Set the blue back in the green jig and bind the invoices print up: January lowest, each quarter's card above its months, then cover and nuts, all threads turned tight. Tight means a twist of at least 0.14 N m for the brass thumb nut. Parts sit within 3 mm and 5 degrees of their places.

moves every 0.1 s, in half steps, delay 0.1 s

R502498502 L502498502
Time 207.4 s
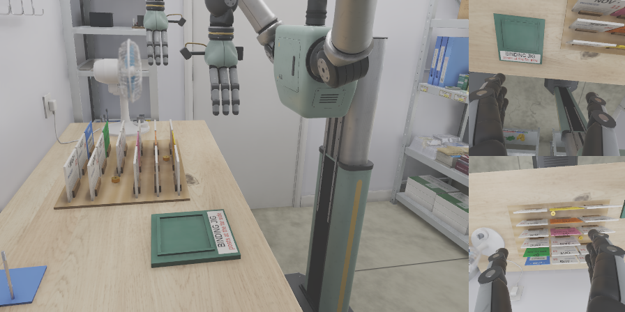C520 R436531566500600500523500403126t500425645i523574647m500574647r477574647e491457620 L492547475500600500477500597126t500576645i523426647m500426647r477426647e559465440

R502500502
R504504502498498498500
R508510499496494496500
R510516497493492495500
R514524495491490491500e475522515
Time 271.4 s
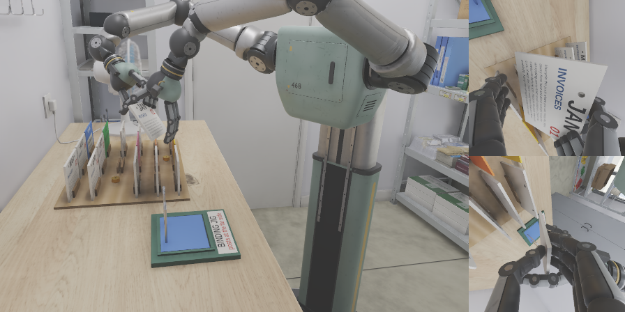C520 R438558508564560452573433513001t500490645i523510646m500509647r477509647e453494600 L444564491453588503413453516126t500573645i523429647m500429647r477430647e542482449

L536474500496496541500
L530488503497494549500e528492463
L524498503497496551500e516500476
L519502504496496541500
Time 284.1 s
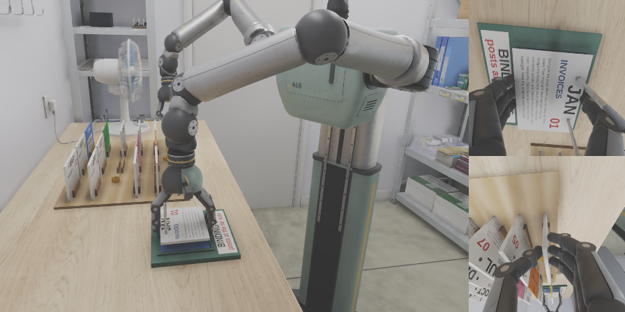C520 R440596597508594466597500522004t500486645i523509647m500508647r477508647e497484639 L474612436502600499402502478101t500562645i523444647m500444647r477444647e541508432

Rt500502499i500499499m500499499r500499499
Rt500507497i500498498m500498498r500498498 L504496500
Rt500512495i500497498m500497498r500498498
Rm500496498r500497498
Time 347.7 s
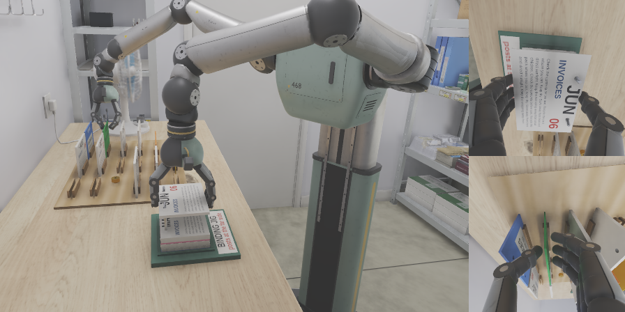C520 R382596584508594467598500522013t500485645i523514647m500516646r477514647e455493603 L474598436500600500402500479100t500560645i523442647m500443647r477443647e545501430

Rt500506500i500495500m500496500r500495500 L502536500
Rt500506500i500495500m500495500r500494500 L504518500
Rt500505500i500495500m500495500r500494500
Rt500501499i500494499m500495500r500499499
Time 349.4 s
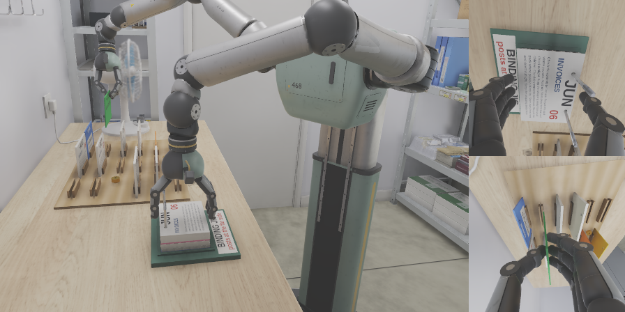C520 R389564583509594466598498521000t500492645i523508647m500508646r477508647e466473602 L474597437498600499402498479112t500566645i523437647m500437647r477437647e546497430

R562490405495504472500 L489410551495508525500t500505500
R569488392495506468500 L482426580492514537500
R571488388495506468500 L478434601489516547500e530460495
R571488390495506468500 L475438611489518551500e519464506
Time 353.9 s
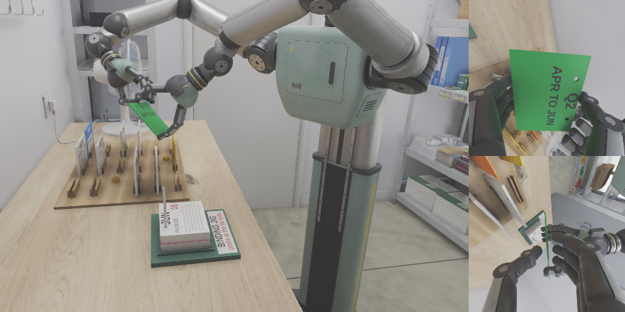C520 R434555513563561452574433512021t500481645i523518647m500519646r477517646e457485599 L446563489426567493433427516099t500560645i523444647m500443647r477443647e545484441

R470514602505494528500t500499500m500499500 L556530418510486463500
R472526618508492533500m500499500 L564538401511482455500e530504457
R475530621508492535500 L568540396513482452500e526506463
R475534623508492535500 L567540394513480452500
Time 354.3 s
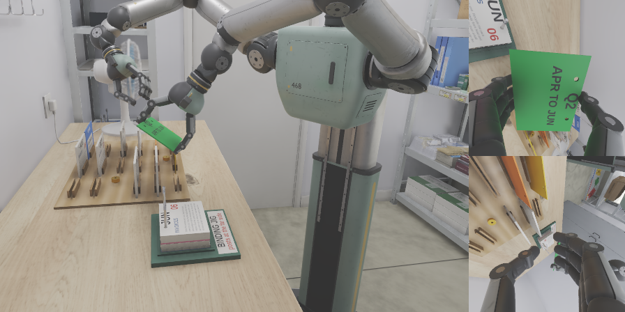C520 R426559535551574456585450513022t500479645i523519646m500519646r477519646e465475603 L459571470449585492414449502099t500560645i523444647m500444647r477443647e552485431

R475536623508492535500 L566540397511482453500
R475538623508492535500 L566544397511482453500
R475540625508492535500 L564548401511482455500
R475546623508492535500 L552546420508486463500
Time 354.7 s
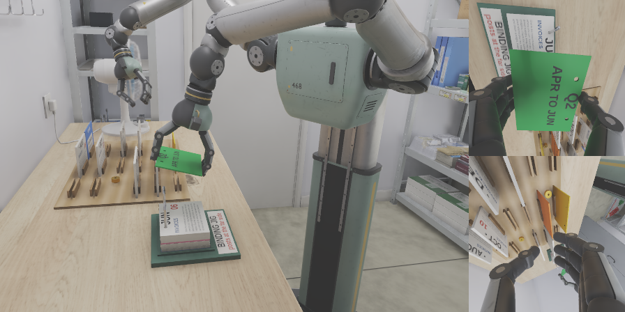C520 R419567562532586461595473517022t500479645i523519646m500519646r477519646e474470609 L474581448482598497403482486099t500560645i523444647m500444647r477443647e554490426

R476554619508492535500 L538538444505490473500
R479560607505494532500 L521524470503494486500
R485556584505494526500 L509508489
R493538551504496516500
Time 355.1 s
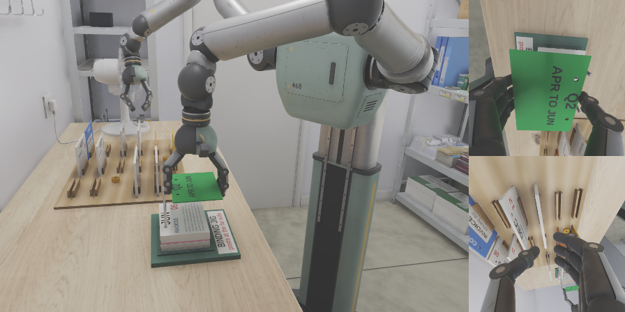C520 R413580586512593465598495521022t500479645i523519646m500519646r477519646e477472615 L481588438498600501402499479099t500560645i523444647m500444647r477443647e553493425

R500518520503500508500 L504500500500500500500
R502504504
hold
hold
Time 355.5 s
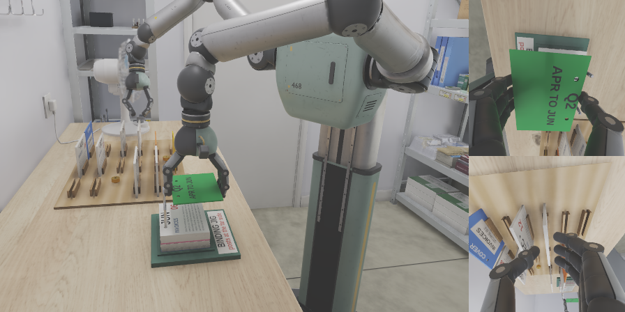C520 R412584591507594466598500522022t500479645i523519646m500519646r477519646e477473616 L481589438499600501402499479099t500560645i523444647m500444647r477443647e553494425

hold
hold
hold
R502508500 L496498496
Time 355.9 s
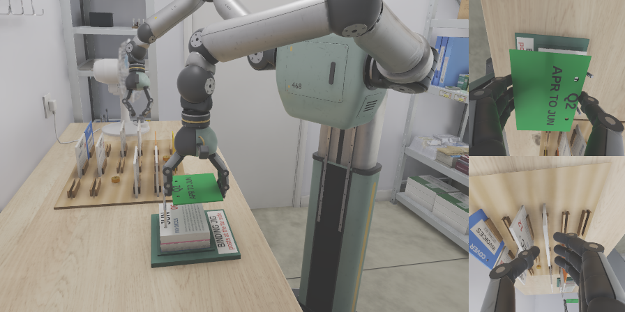C520 R412584591507594466598500521022t500479645i523519646m500519646r477519646e477473616 L481589438499600501402499479099t500560645i523444647m500444647r477443647e552494425

R502520500500498500500 L487500495
R502540502 L477502494500498502500
R502552502 L471502493
R502546502 L477502494498500502500
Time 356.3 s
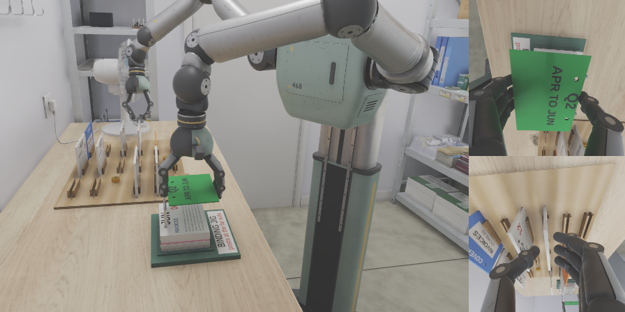C520 R411590591508594466597500522022t500479645i523519646m500519646r477519646e473478617 L477589437498600501402498478099t500560645i523444647m500444647r477443647e549495428

R504528500 L488500497
R506512499 L500502498
L504506498500500502500
L504510500
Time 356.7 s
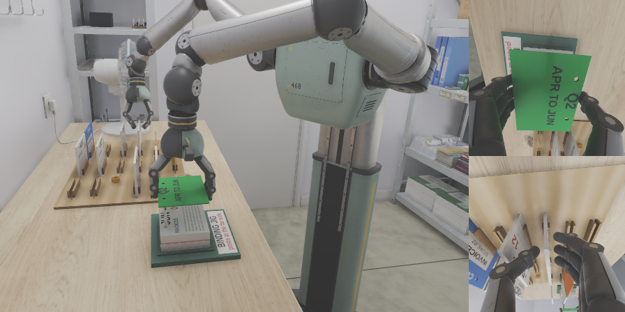C520 R411596591508594466597500522022t500479645i523519646m500519646r477519646e472480618 L474590436497600500402498478099t500560645i523444647m500444647r477443647e548496429

L502508500
L502504502
hold
hold
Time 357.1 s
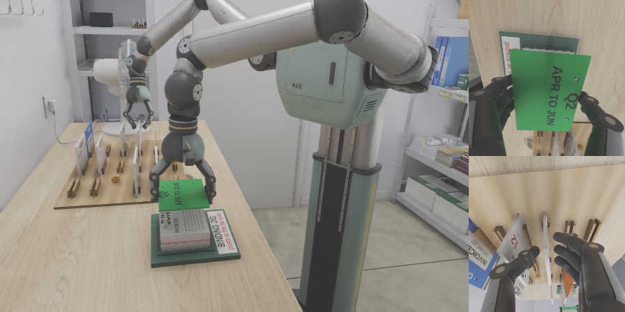C520 R411596591508594466597500522022t500479645i523519646m500519646r477519646e472480618 L474592436497600500402497478099t500560645i523444647m500444647r477443647e548497429

R504496500
hold
hold
Rt500502500i500499500m500499500r500499500 L504510500
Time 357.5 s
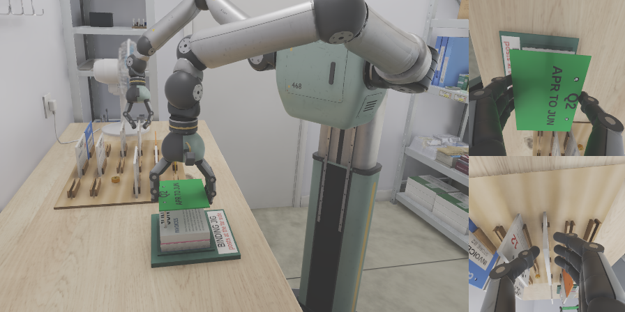C520 R411596591508594466597500522022t500479645i523519646m500519646r477519646e472480618 L474592436497600500402497478099t500560645i523444647m500444647r477443647e548497429

Rt500505500i500495500m500495500r500496500 L504524500
L504540500
Rt500505500i500495500m500495500r500496500 L504550500
Rt500505500i500495500m500495500r500496500 L504540502
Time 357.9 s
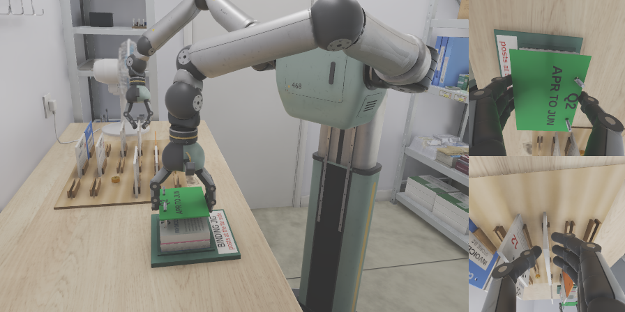C520 R411596591508594466597500522014t500483645i523515647m500515646r477516646e472480618 L474600436497600500402497478099t500560645i523444647m500444647r477443647e546502428

Rt500505500i500495500m500495500r500496500 L502522502
Rt500505500i500495500m500495500r500496500 L502506500
Rt500505500i500495500m500495500r500495500
Rt500505500i500495500m500495500r500495500
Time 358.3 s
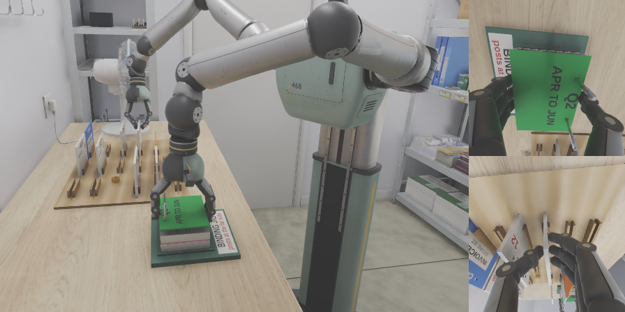C520 R411596591508594466597500522004t500488645i523510647m500510647r477511646e472480618 L474603436497600500402497478099t500560645i523444647m500444647r477443647e546504428

Rt500500499i500499500m500499500r500495500
Rt500500499m500500499r500495500
Rt500505498i500497499m500497499r500499499
R504494500t500510496i500495498m500495498r500499498 Lt500491501i500505501m500505501r500504501
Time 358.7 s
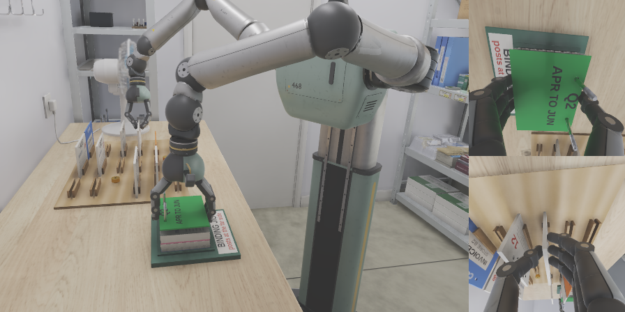C520 R411596591508594466597500522004t500487645i523509647m500509647r477508647e472480618 L474603436497600500402497478099t500560645i523444647m500444647r477443647e546504428

R504476500t500514495i500493498m500493498r500497498 Lt500497500i500502500m500502500r500501500
R502450500r500495498 Lt500501500i500499500m500499500r500499500
R504414500
R508388499t500511495i500493497m500493497 L504496500t500501500i500499500m500499500r500499500
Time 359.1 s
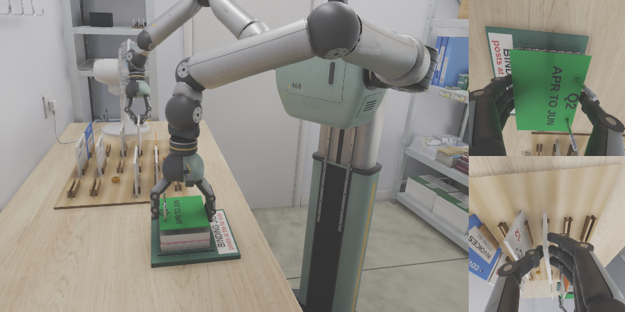C520 R411586591508594467598500522001t500490645i523508647m500509647r477509647e476474617 L474603436497600500402497478102t500562645i523442647m500442647r477442647e546504428

R520384502i500494497 L504492500i500499500m500499500r500499500
R530398501 L504480502t500503500i500497500m500497500r500497500
R531436485499500494500 L502444504500500502500t500507500i500493500m500493500r500493500e505464510
R528468461499502488500 L499410510498502504500t500509500i500490500m500490500r500490500
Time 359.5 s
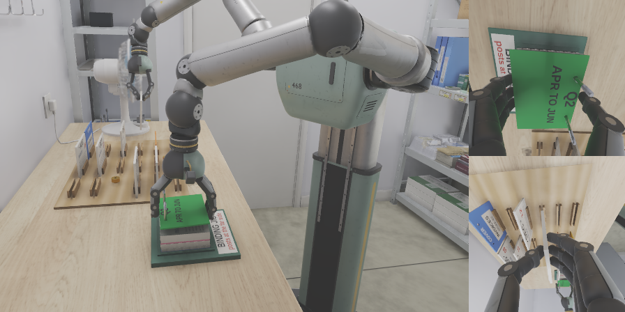C520 R416565590508594467598499522001t500490645i523508647m500509647r477509647e487463614 L474597436496600500402497478108t500565645i523439647m500439647r477439647e547500428

R528486425496504478500 L491406533496506517500t500509500i500490500m500491500r500491500
R527490395495506470500 L486420562493510529500t500505500m500494500r500494500
R531490376494506466500 L481428586490514539500
R533488372494508466500 L477436603489516547500m500499500
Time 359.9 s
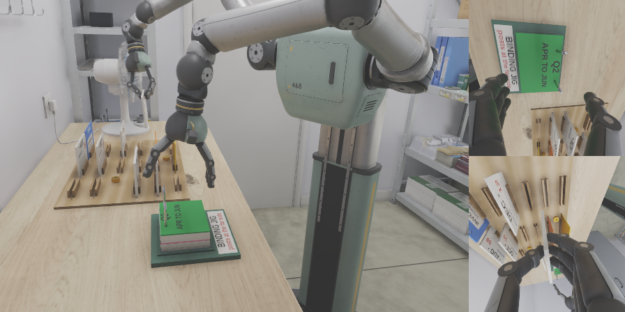C520 R423563569526590464596480518001t500490645i523508647m500509647r477509647e481465610 L470579448477597495404477486125t500572645i523429647m500430647r477429647e554489427

R533488374492508467500 L474438613489518551500
R531488376492508467500 L474440613490520553500
R531488372492508467500 L468442616488520554500e487476532
R531490372492506467500 L461450609487518552500e474480543
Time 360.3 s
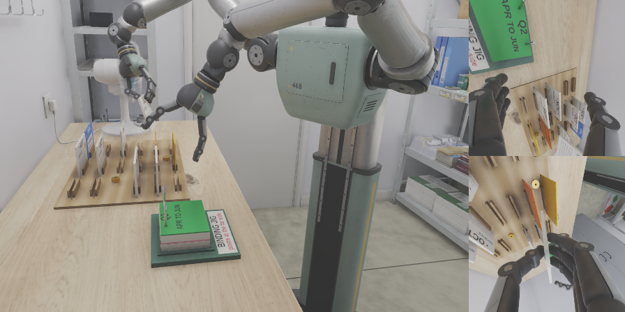C520 R430561541545579459589457514001t500490645i523508647m500509647r477509647e469473606 L462566473441580492420441503126t500573645i523429647m500429647r477429647e555483430

R531490374492508467500 L458460597489516547500e465494546
R531490378493508469500 L458472581492514539500e464506540
R527490393493508473500m500492497r500493497 L471484551495510527500e475508527
R525492409494506477500 L487492526497506514500
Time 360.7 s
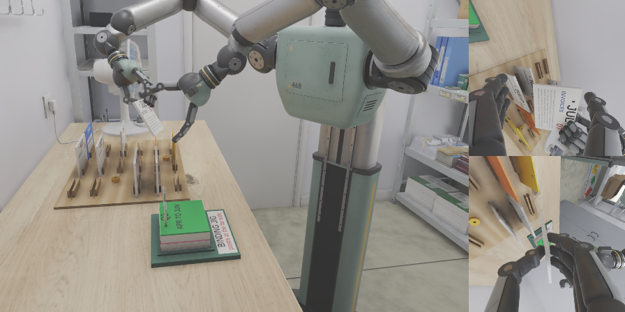C520 R437559515561565454577437512001t500490645i523508647m500509647r477509647e458484600 L452559490420560494440421516126t500573645i523429647m500429647r477429647e548482439

R516494444495504486500 L499496508
R509494475497502494500
R505496493498502498500
hold
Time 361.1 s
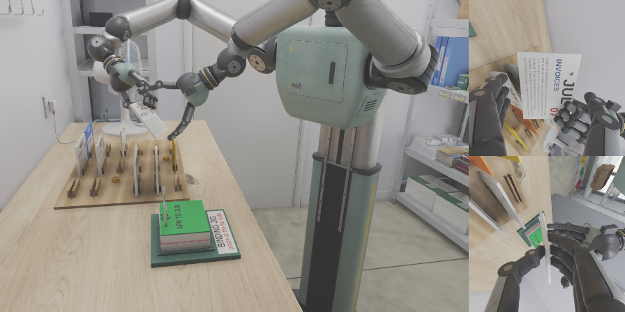C520 R439558507564560453572432512001t500490645i523508647m500509647r477509647e454489598 L451559491419558495442420516126t500573645i523429647m500429647r477429647e547482440

hold
hold
hold
hold
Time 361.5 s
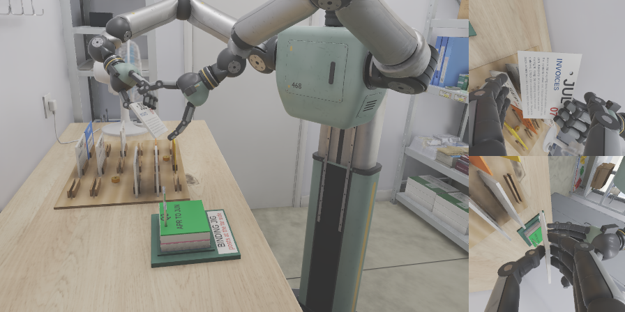C520 R439558507564560452572432512001t500490645i523508647m500509647r477509647e454489598 L451559491419558495442420516126t500573645i523429647m500429647r477429647e547482440

L496502502500496498500t500496500i500503500m500503500r500502500
L486506503500494496500t500494500i500505500m500504500r500504500
L478514504500496496500m500504500
L476516501500498498500t500496500i500504500m500504500r500503500
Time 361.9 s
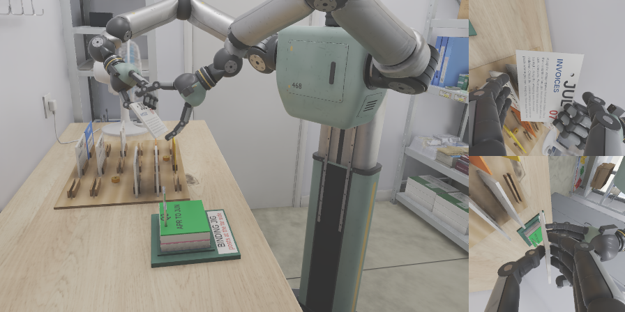C520 R439558507564560452572432512001t500490645i523508647m500509647r477509647e454489598 L448561492420560492440422515117t500568645i523434647m500433647r477433647e544484443

L484512498t500497500i500504500m500504500r500503500
L496504496i500504500m500504500r500503500
Lt500498500i500504500m500504500r500503500
Rt500510496m500491496 Lt500497500i500504500m500503500r500503500
